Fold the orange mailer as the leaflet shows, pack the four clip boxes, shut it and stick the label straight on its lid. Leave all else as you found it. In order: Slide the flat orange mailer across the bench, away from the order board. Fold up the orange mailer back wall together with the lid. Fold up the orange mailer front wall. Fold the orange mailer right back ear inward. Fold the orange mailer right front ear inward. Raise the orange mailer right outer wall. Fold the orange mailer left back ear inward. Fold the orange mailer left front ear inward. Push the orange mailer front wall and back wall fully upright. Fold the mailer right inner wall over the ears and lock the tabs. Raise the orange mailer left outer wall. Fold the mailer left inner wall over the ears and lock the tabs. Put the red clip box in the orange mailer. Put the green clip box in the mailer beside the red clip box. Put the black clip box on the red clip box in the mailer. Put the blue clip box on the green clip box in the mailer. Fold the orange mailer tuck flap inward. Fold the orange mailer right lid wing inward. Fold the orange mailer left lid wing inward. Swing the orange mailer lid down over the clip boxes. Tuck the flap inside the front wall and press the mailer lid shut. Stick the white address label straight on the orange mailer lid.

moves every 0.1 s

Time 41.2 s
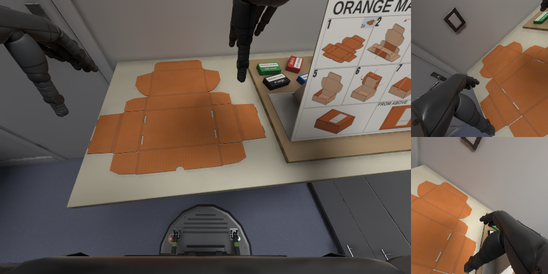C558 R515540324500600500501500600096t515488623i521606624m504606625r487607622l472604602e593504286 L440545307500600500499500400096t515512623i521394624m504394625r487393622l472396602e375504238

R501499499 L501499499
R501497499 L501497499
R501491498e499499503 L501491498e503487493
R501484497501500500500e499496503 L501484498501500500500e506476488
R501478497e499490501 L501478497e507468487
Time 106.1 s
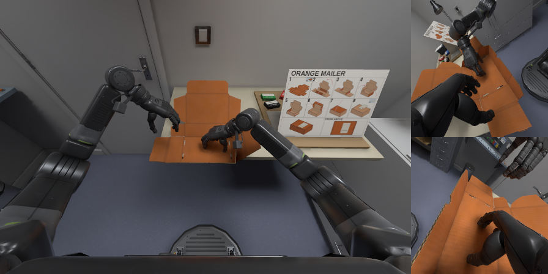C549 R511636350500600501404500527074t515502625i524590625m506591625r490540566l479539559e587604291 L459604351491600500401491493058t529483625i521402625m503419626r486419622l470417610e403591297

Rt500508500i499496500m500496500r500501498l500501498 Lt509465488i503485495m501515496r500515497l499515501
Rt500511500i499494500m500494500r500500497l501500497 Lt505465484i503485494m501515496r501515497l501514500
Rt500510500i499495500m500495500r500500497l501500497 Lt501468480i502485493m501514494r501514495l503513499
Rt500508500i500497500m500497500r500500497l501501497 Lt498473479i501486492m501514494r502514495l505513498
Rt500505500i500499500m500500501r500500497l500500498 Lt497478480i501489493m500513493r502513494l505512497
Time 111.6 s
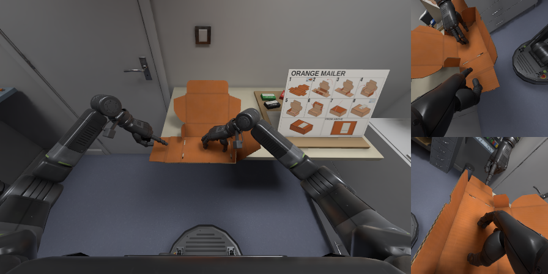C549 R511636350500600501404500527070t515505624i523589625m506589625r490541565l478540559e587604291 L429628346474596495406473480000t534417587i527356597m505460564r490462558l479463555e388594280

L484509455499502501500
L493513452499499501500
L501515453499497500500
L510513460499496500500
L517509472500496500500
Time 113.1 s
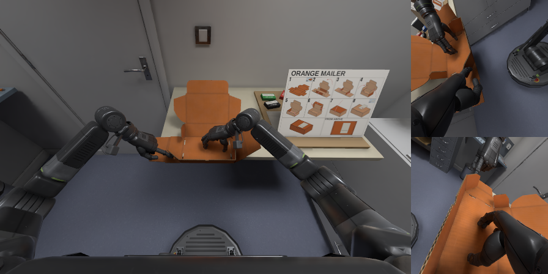C549 R511636350500600501404500528070t515505624i523589625m506589625r490541565l478540559e587604291 L439630334473596495405472483000t534417587i527355594m505460564r490462558l479463554e387597276

L519492517501505500500i498499498
L523494514501505500500i498501502
L525496509500504500500i498503504
L526499504500505500500i499504506
L526502499500505499500i500504505
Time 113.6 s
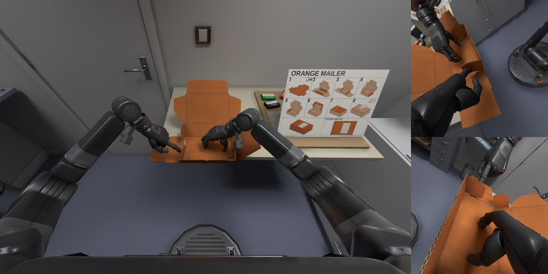C549 R511636350500600501404500527070t515505624i523589625m506589625r490541565l478540559e587604291 L450628340472596498404472492000t534417587i525358599m505460564r490462558l479463554e396597286

L525505495500505499500i502501502
L521506492500505500500i504497496
L517507489500505500500i505496494
L510505492
L504502496500501500500i502495494
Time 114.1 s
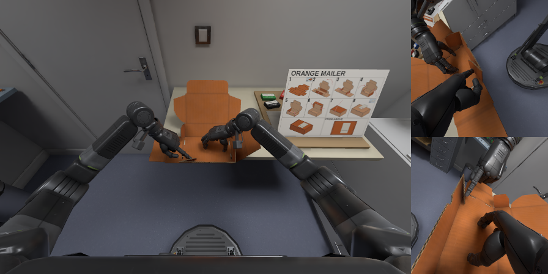C549 R511636350500600501404500527070t515505624i523589625m506589625r490541565l478540559e587604291 L459631337473596500404473499000t534417587i529359600m505460564r490462558l479463554e400600287

Li499495494
Li497495494
Li495496494
Li496496494
L498498498500494500500i499496494
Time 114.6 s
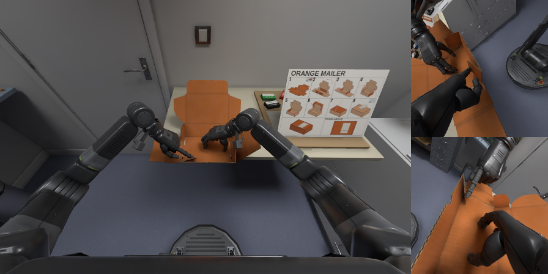C549 R511636350500600501404500527070t515505624i523589625m506589625r490541565l478540559e587604291 L460631337473596500404473500000t534417587i524353593m505460564r490462558l479463554e400600287

L495496496500487500500i503496494
L492494494500482500500i507497494
L490494494500481500500i510499497
L483494497500484500500i509500499
L472494502500490501500
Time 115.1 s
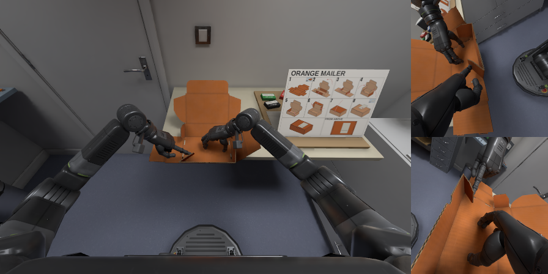C549 R511636350500600501404500527070t515505624i523589625m506589625r490541565l478540559e587604291 L454628334474596492408473473000t534417587i533351589m505460564r490462558l479463554e395601281

L466496504500497499500i498501501
L466499505501504496500i494503505
L471500510502509493500i494503505
L478499516502513490500i496500500
L486496520502515488500i498499499
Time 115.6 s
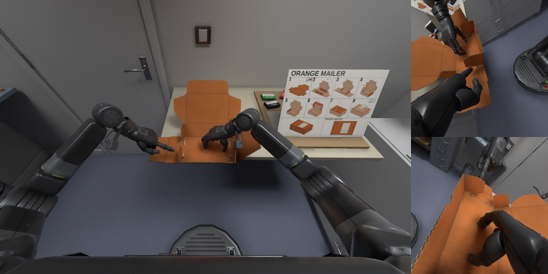C549 R511636350500600501404500527070t515505624i523589625m506589625r490541565l478540559e587604291 L440628338481598495405480477000t534417587i528355595m505460564r490462558l479463554e387597276

L490494522502514487500
L497490521502512485500
L504486519502510484500i500501500
L512482517502507482500
L519480516501504482500i500502502
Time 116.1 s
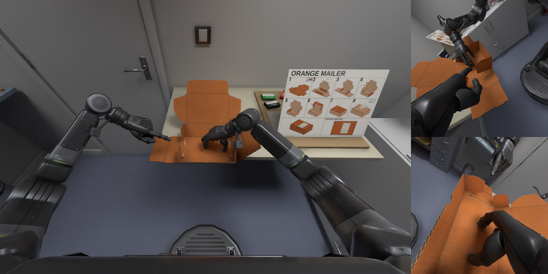C549 R511636350500600501404500527070t515504624i523589625m506589625r490541565l478540559e587604291 L440622349511599500401511500000t534417587i527356595m505460564r490462558l479463554e391596282

L516484511500502487500
L508492505500501494500
L502498500
hold
hold
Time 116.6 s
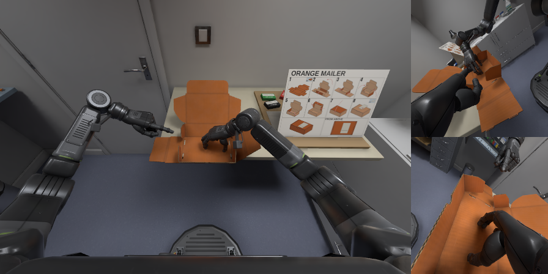C549 R511636350500600501404500527070t515504624i523589625m506589625r490541565l478540559e587604291 L444618352523597500403523502000t534417587i527356597m505460564r490462558l479463554e394597284

hold
hold
L501500500
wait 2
Lt500501502
Lt502499500m500501503
Lt508494500m500501522r500503511l500500502
Lt515488497m500471556r499492542l499500521
Lt518484491m499413551r494445561l492476546
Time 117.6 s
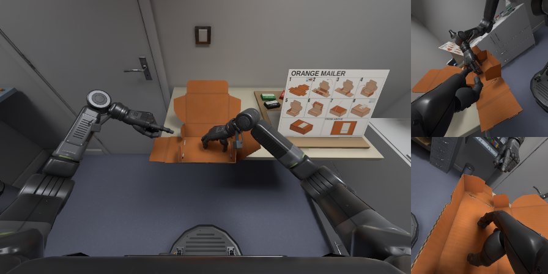C549 R511636350500600501404500527070t515504624i523589625m506589625r490541565l478540559e587604291 L444618352523597500403523501000t542411588i527356597m505460592r490466575l479464561e394597284

Lt514484484m499393515r493397530l482431539
Lt505490488m499424486r494409499l479419509
Lt499495493m500470483l488446488
Lt499499499m500490491r500488491l499477484
L501500500t500500501m500493493r499492492
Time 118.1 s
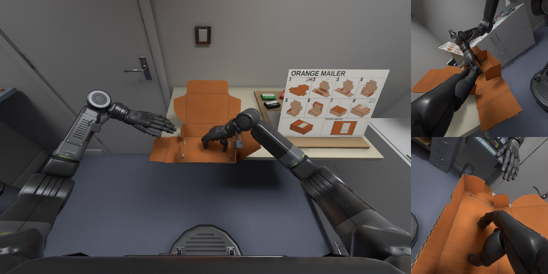C549 R511636350500600501404500527070t515504624i523589625m506589625r490541565l478540559e587604291 L444618352523597500403523501027t555396574i527356597m504352607r483362604l459382590e394597284

L512502502495499498500r499493493l501495495
L526505504488499494500m500497497
L535507505484498492500
L537508506484498492500t501500499
L538508506484498492500
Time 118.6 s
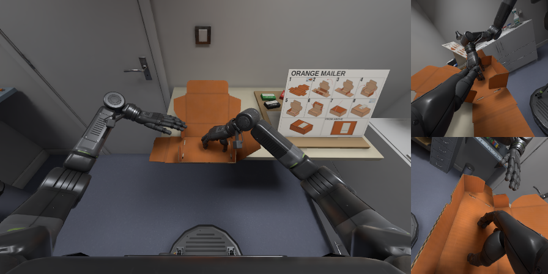C549 R511636350500600501404500527070t515504624i523589625m506589625r490541565l478540559e587604291 L457621353532593481405532494030t556396575i527356597m504347602r482355597l460377586e404599291

L537507506484498491500t500500499
L536509505484497492500
L535512504484498492500
L525514503489498494500
L513516501495499497500
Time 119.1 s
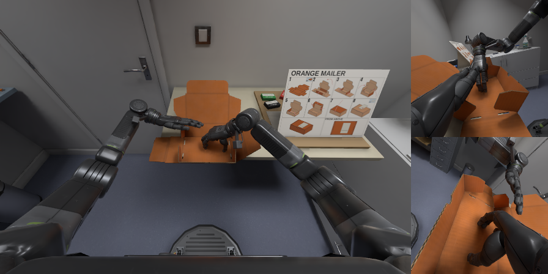C549 R511636350500600501404500527070t515504624i523589625m506589625r490541565l478540559e586604291 L474625355545579459411541481030t556396574i527356597m504347602r482355597l460377586e419601298

L504516498
L501513494
L499508489
L499504486
L499504484
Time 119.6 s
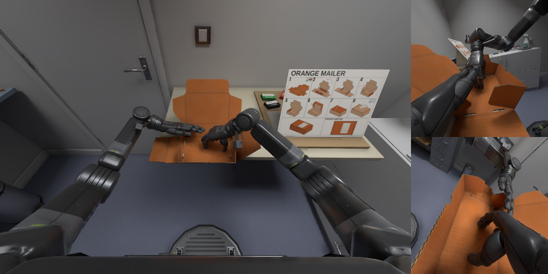C549 R511636350500600501404500527070t515505624i524590625m506589625r490541565l478540559e586604291 L476632352547578458411542480030t556396574i527356597m504347602r482355597l460377585e418605294

L500505483
L500507483
L500508484
L500510485
L500512485
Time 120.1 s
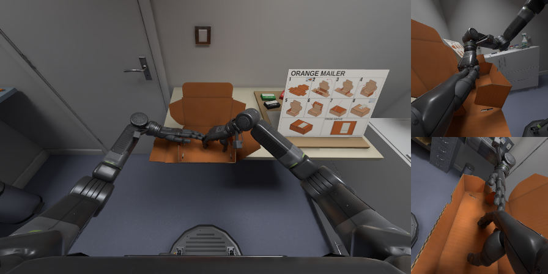C549 R511636350500600501404500528070t515505624i523590625m506589625r490541565l478540559e586604291 L476634344547579460412542480030t556396574i527356597m504346601r482355597l460377585e414610287

L500510489
hold
hold
R505485499t500501500i500497500m500496500 Lr501501502
R508463498t500509500i500492500m500492500
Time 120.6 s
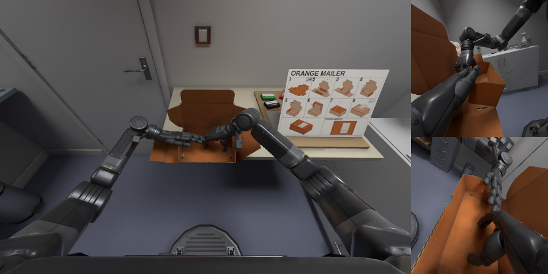C549 R511636350500600501404500527070t515505624i523590625m506590625r490541565l478540559e587603292 L475635341547579461412543481030t556396574i527356597m504346601r482354596l460377585e413611285

R509447498500499501500t501523499i500486500m500486499r500500498l501500498 L500505499r500501501
R508447491500498502500t502536494i499481498m500482497r500500497
R508461475501495505500t500499500i500498500m500499501r500499502l500500502
R507478459501492508500t499492501i501500500m500501501 Lr500501500
R506492448501490509500m500503502r500500502l500500502 Lr500497496
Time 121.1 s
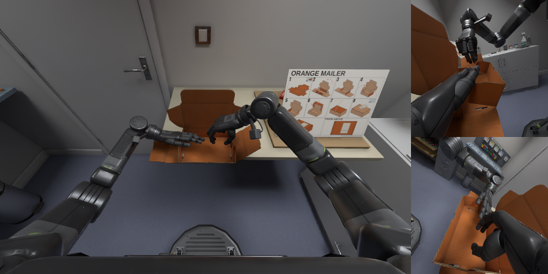C549 R515614340494600502402493521039t515522624i523576625m506576625r490540565l479539559e595598290 L476635341547579461412543481030t556396574i527356597m504346602r483359602l460377585e413611284

R505498447501489510500r500500501
R504505451500489509500
R503513460500491508500
R502523479500495505500
R501529496 Lr500501500
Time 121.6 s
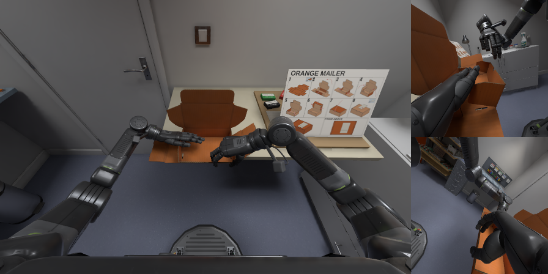C549 R516616319480598502402480505041t515519624i524575625m506575625r490540566l479539560e605604274 L475635341547579461412543481030t556396574i527356597m504346602r483358601l460377585e413611285

R500527508 Lr499497496
R499521513
R499511516
R500503518
R501499519 Lr500497496
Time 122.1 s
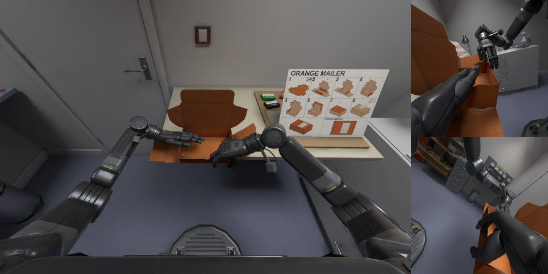C549 R516627324479598501402479505041t515519624i524575625m506576625r490540566l479539560e602606274 L475635341547579461412542481030t556396574i527356597m504346602r482358601l460377585e413611285

R500499518
R500499512 L501507502501500500500
L502509504507500500500
L502509504510500500500
L502509504511500500500
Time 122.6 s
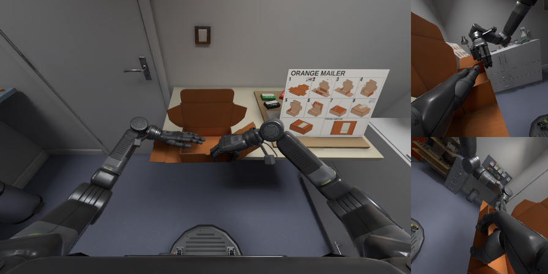C549 R517627329479598501402479505041t515519624i524575625m506575625r490540566l479539560e601606277 L476637343547583470412544486030t556396574i527356597m504346602r483358601l460377585e413612283

L502508505512500500500
L502507505512500500500
L502507505512500500500
L502506504512500500500t502501500
L501505502508500500500t502501501
